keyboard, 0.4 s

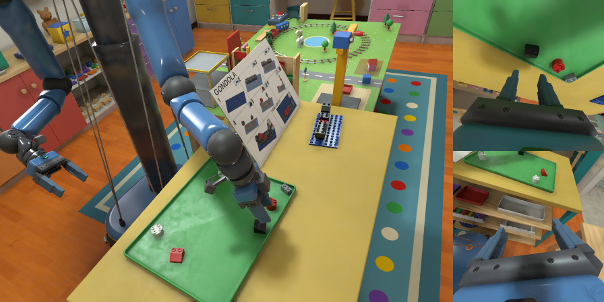R -552 625 652, 76 53 -38, -21 -35 -91, 94. L 25 622 494, 35 94 -5, 19 -2 98, 41. Base. Camera 709, -8 64 76, 99 12 0

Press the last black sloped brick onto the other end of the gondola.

L> a14 f23 w4 k1 q2
